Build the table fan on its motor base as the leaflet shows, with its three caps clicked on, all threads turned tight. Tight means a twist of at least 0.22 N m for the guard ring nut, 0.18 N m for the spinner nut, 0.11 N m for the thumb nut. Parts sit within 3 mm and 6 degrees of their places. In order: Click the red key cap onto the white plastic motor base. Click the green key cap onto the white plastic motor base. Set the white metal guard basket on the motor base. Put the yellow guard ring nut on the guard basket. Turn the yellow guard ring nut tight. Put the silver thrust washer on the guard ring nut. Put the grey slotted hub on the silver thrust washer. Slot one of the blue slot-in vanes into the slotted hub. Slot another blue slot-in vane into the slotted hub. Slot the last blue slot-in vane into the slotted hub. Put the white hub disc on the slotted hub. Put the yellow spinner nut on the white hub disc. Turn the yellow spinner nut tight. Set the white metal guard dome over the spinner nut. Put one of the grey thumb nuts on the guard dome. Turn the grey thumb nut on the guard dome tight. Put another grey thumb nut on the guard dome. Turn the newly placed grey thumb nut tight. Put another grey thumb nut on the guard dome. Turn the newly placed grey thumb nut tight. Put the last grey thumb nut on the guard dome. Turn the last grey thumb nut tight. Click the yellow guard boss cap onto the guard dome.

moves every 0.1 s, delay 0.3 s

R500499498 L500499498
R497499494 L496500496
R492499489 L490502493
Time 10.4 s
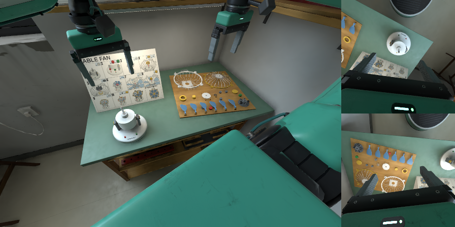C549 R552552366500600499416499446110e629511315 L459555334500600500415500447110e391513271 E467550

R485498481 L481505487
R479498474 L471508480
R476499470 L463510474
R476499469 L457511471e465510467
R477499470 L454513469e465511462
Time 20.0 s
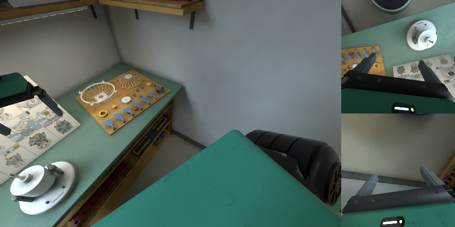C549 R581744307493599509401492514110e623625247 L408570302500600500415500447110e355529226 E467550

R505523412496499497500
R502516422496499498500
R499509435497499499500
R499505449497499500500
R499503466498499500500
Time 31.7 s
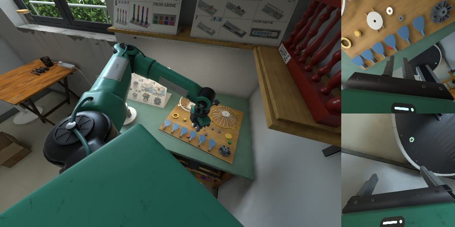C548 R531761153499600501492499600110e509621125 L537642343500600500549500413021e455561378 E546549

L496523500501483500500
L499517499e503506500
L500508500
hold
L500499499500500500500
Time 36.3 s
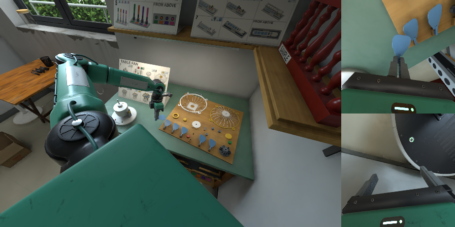C548 R531761153499600501492499600110e509621125 L475656379489595471533476409005e406560361 E546549

L498516500495501503500
L500508498497500502500
hold
L500499499
hold
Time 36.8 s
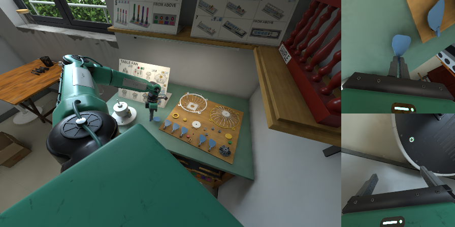C548 R531761153499600501492499600110e509621124 L470665382484591462529467410005e411563364 E546549

hold
hold
L501499499
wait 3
L500500499
L500502499
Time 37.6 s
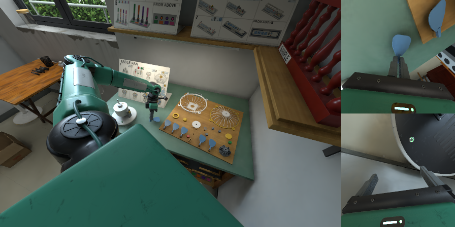C548 R531761153499600501492499600110e509621124 L470665382485591462529467410005e411563364 E546549

L501503499
L501503500
L500503500
L500503499
L500503499
L500503499
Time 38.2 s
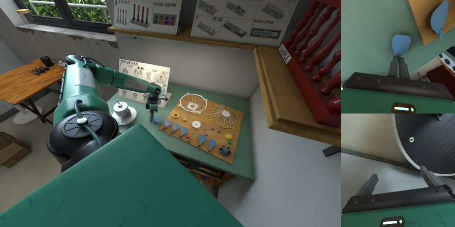C548 R531761153499600501492499600110e509621124 L470667382484591462529467410005e412563364 E546549

hold
L500499499
hold
hold
hold
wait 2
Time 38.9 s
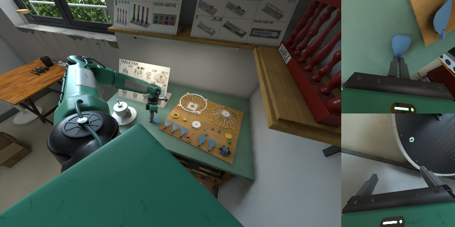C548 R531761153499600501492499600110e509621124 L470668382485591462529467410005e413564365 E546549

L501499499500500500512
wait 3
L500497499
L500491499
L502483499
L509476495504493502500
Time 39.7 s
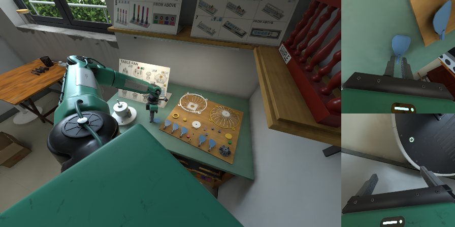C548 R531761153499600501492499600110e509621124 L470668382485591462529467410017e413564365 E546549

L519475490508484504503
L531483484511472507500
L541492479512462510500
L546498476512458510500
L547499476512456509504
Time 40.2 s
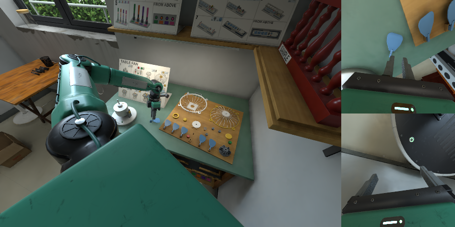C548 R531761153499600501492499600110e509621125 L478658378488594468551479417020e410561363 E546549

L547499475512455508500e526502514
L546498475511455506500e529502514
L546498475511455505500e532504514
L547498475510454504504e536505514
L547498475510454502500
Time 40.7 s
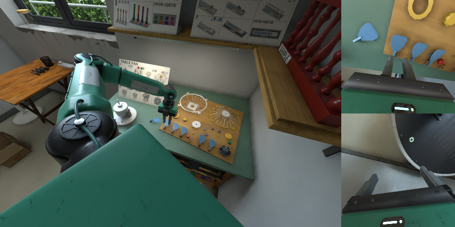C548 R531761153499600501492499600110e509621124 L502657365493598482598503479024e422563370 E546549

L545499476509455501500
L540502479508459499500
L532505483508465498500
L519509490505479499500
L508512495501493499503e513505501
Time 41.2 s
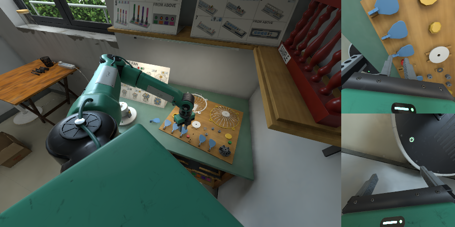C548 R531761153498600501492499600110e509621125 L526658353499600496581503558028e443568376 E546549

L502508498
L500502499500500500500
hold
hold
hold
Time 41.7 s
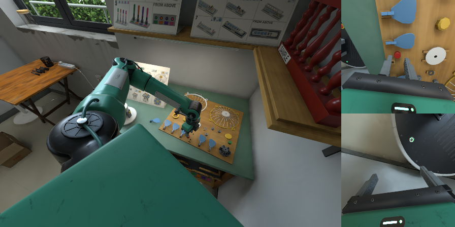C548 R531761153499600501492499600110e509621125 L532662350500600500569500572031e450571377 E546549

hold
hold
hold
L499499499
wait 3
L500504498
L499509498
L499512498
L500512499
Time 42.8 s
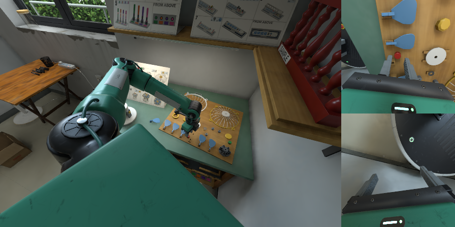C548 R531761153499600501492499600110e509621125 L532662350500600500569500572031e450571377 E546549

L500511499
L500509499
hold
L500501499
L500499499501500500469
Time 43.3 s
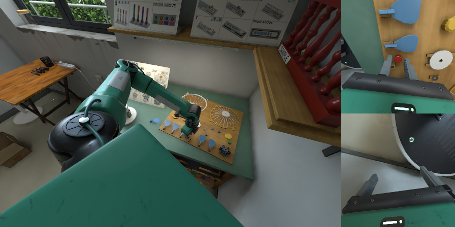C548 R531761153499600501492499600110e509621125 L532669350500600500569500572031e451575376 E546549

hold
hold
hold
hold
hold
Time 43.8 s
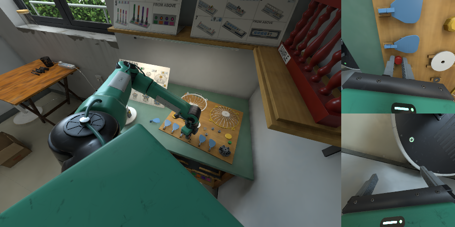C548 R531761153499600501492499600110e509621125 L532670350500600500569500572019e452575376 E546549

L499491499
L498482500
L490473502500497500500
L479469505500493500500
L462474509500488500500e454482493
L448483512500484500500e442484486
L441487514500482500500e434485479
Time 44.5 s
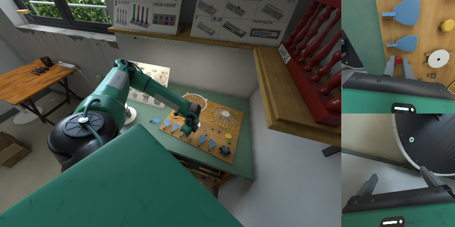C548 R531761153498600501492499600110e509621125 L529661351500600501567499574019e444570376 E546549

L441488515500482500500e436484474
L441488515500481500500
L442487514500482501500
L442487514500482501500
L442487515500481500500
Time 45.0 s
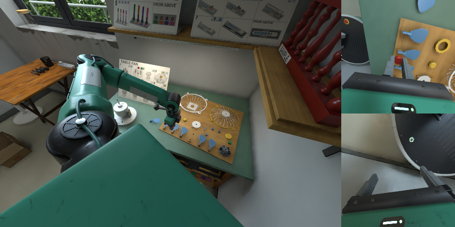C548 R531761153499600501492499600110e509621124 L501652358501600501541499591019e411561364 E546549

L442487514500481500500
L441487514500481501500
L442487515500481501500e465492453
L442488515500481500500e469494452
L442489515500481500500e475496455
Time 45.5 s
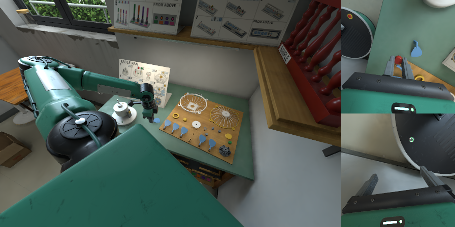C548 R531761153499600501492499600110e509621125 L469646367501600500507500600019e384554339 E546549

L442489515500481501500e480494460
L442491515500481501500e484495464
L443493515500482500500e488494469
L444496515500482500500e491496474
L448498514500483501500e494501481
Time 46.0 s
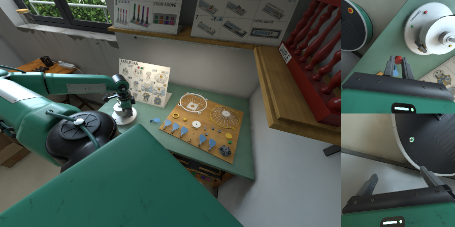C548 R532761153499600501492499600110e510621125 L437640375500600500471500596019e371551316 E546549

L461505511500487501500
L474513507501492501500
L488519504501496501500
L497523501
L501525500
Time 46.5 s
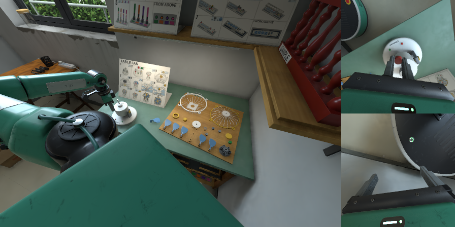C548 R532760153499600501492499600110e510621125 L411640383501600500445500583019e368550307 E546549

L501525500500500500500e503507510
L501521500
L501516500
L502508499
L502502499
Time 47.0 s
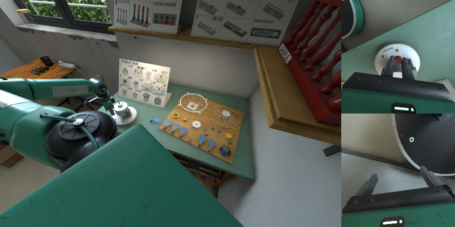C548 R532760153499600501492499600110e509620124 L408653383500600500443500582019e369552312 E546549

hold
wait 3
L502499501
hold
hold
hold
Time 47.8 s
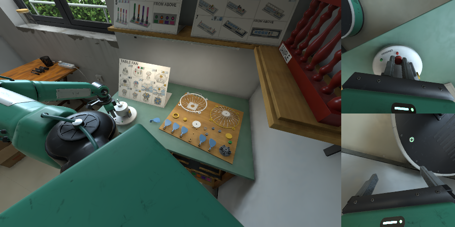C548 R532760153499600501492499600110e509620124 L408656383500600500443500582019e370553314 E546549

L500505498
L500510496
L500512496
L500511498
L501509499
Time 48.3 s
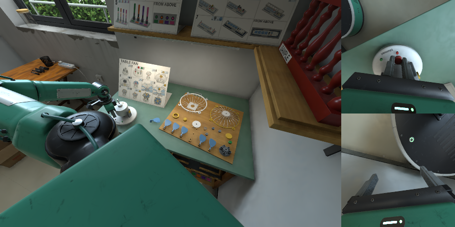C548 R532760153499600501492499600110e509620124 L409658383500600500443500582019e370553315 E546549

L502506500
L501504500
L501504499
L501506499
L501505500
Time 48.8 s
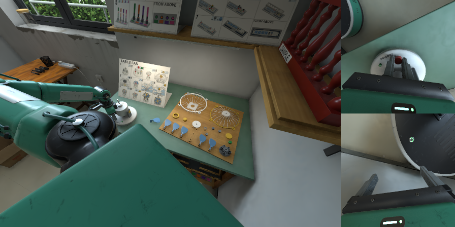C548 R532760153499600501492499600110e509620124 L408663382500600500443500582019e371553317 E546549

L501504500e500504501
L501506500
hold
hold
hold
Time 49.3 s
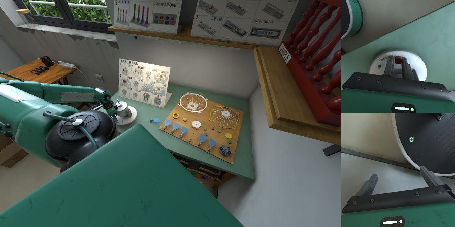C548 R531761154499600501492499600110e509621125 L408665383500600501443499582019e371554318 E546549

L501502500
L501499500500500500510
L501498500500500500509
L501496500
L501489499
L501481499
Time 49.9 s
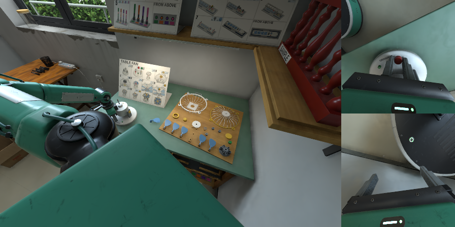C548 R532761153499600501492499600110e509621124 L408665382500600501443500582029e371554317 E546549

L501469499e494495484
L501459499e493494480
L504455499e494495481
L511458497499503500500e496494487
L530471493499513500500e501496501
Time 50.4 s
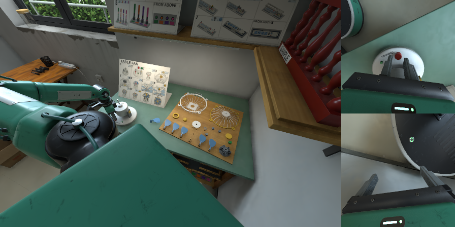C548 R532761153499600501492499600110e510621125 L408655382500600501443499582028e369552311 E546549

L549485490500523500500e505498514
L561496488500528500500e508503524
L564499486500529500500e511503530
L564503486500529500500e515503537
L564504485500530500500e519505541
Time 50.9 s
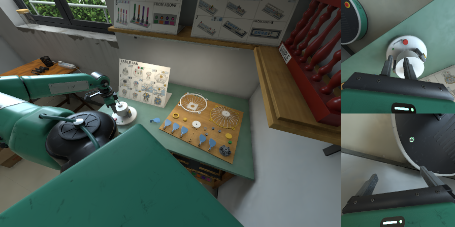C548 R532760153499600501492499600110e510620125 L423639379500600501464500593028e370550313 E546549

L565504485500529500500e525508546
L565506485499529500500
L564506486499529500500
L563507485500529500500
L563507485500528499500
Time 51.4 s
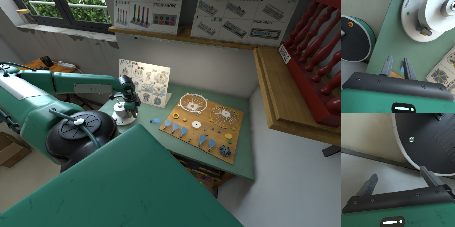C548 R531761153499600501492499600110e510621125 L458642371500600501518499598028e381554336 E546549

L564506485500528499500
L564506486500529500500
L564506485500529500500e560512540
L563506485500528499500e563510534
L563506485500528499500e566509529
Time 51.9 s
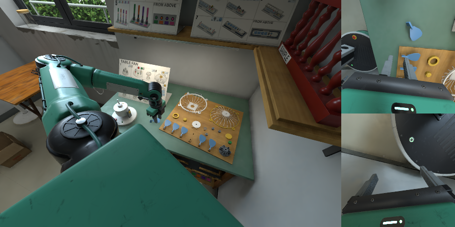C548 R531761153499600501492499600110e509621124 L492646363500600500566500575028e407561361 E546549

L563506484500529500500e568511524
L563506484500529500500e569510518
L562506484500528499500e568508512
L562506485500528499500e567507507
L563506485500529499500e568507502
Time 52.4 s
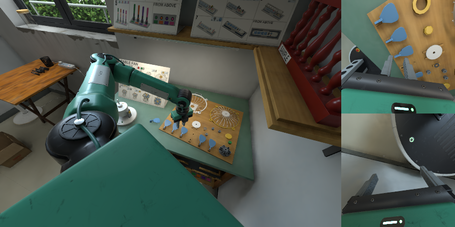C548 R531761153499600501492499600110e509621124 L525650355500600500595501530028e443566376 E546549

L562505485500529499503
L562505485500529499500
L562506484500528499500
L562506485500528499500
L560506486500527499500
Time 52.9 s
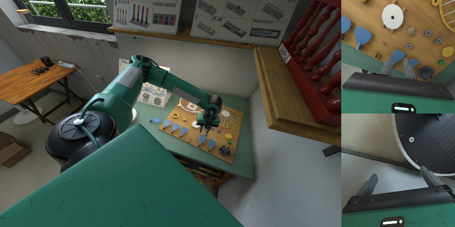C548 R531761153498600501492499600110e509621124 L559654347500600499597500476031e479570376 E546549

L551508488500525499500
L540510490501520499500
L523513494501511499500
L509514498500504499500
L501509501e503502498
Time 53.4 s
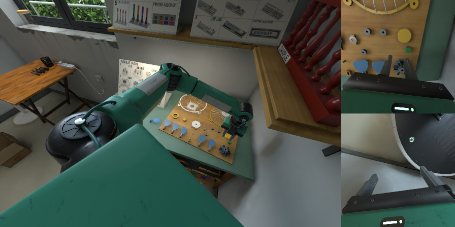C548 R531761153498600501492499600110e508621125 L590658340499600499574500432031e507575366 E546549

hold
hold
hold
hold
hold
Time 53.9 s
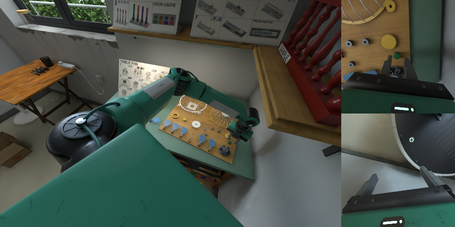C548 R531761153498600501492499600110e508621124 L595662338500600499569500428031e510576364 E546549

L498499500
hold
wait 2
L498506500
L497513500
L498516500
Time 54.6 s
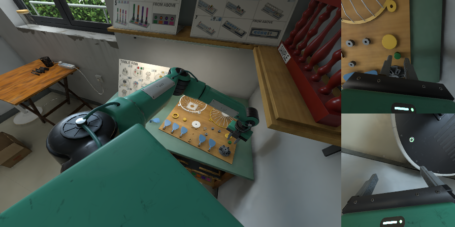C548 R531761153498600501492499600110e508621124 L594662339500600499569499428031e510576365 E546549

L498514500
L499508500
hold
hold
L499499500501500500469
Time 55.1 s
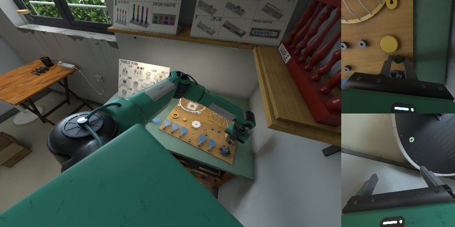C548 R531761153498600501492499600110e508621124 L594669339500600499569499428031e510580364 E546549

hold
L499499499500500500500
hold
hold
hold
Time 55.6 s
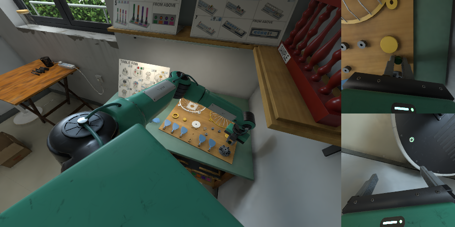C548 R531761153498600501492499600110e508621124 L594669339500600500569500428019e510580364 E546549

L499491500
L497481501500501500500
L486474503500505500500
L471472505500511500500
L454478509500517500500
L443487512500521500500
L438492513500523501500
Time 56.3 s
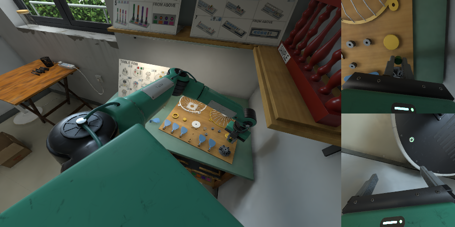C548 R530761153498600501492499600110e508621125 L589661340500600500565500424019e503574368 E546549

L437492513499523501500e444486515
L437492513499523501500e440484512
L437491513500524500500
L437492513500524501500
L437492513500523501500
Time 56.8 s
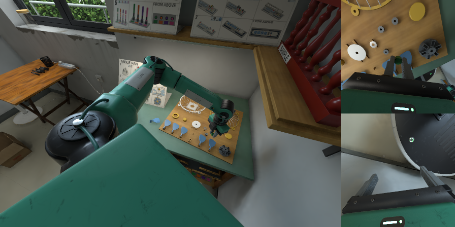C548 R531761153499600501492499600110e509621124 L559655347500600500531500405019e474566378 E546549

L437492513500523501500
L438492512500523500500e435488488
L438491513500523500500
L438491513500523501500
L438492512500523501500
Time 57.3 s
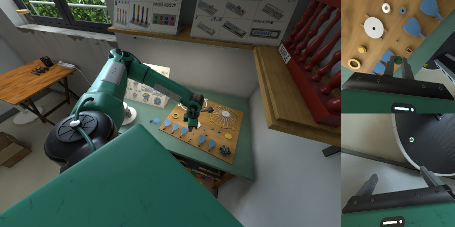C548 R531761153499600501492499600110e509621124 L526651354500600500487500401019e438560375 E546549

L438492512500523501500
L439492512500523501500
L439491512500524501500
L439491512500524500500
L439491512500523500500e451502445
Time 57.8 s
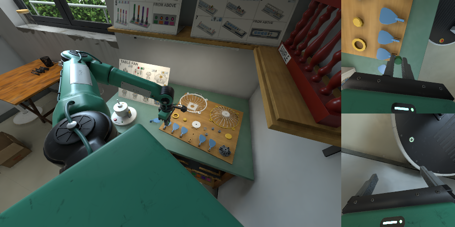C548 R531761153499600501492499600110e509621124 L492647361500600500446500416019e402558358 E546549

L438492513500523501500e457503445
L439492513500524501500e465503447
L439492513500525501500e471499450
L440492512500525501500e477497454
L441493512500523501500e482496459
